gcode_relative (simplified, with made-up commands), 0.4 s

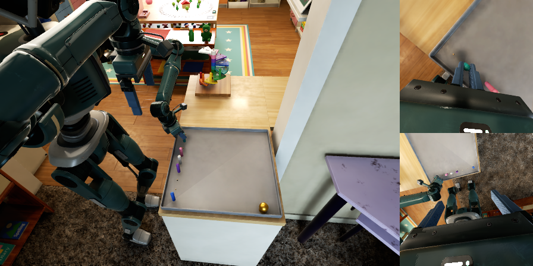R 332 -120 469, 0 0 -100, 0 -100 0, 110. L 352 119 51, 32 19 -93, 50 -86 -1, 13. Base. Camera 531 -546 801, -10 67 -74, 99 10 -4

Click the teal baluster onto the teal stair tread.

T2 G91 G1 X0.0 Y-0.1 Z10.0 A0.0 B0.0 C0.0 S0.0
